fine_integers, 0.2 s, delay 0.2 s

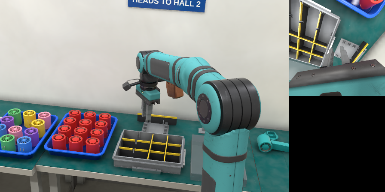R 668 76 105, 0 0 -100, 95 31 0, 22. Camera -534 341 806, 87 -18 -45, -18 -98 4
66848,7599,10496,-18493,-25351,-49,2178

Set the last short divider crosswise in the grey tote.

77738,6182,8813,-24618,-19543,-44,2178
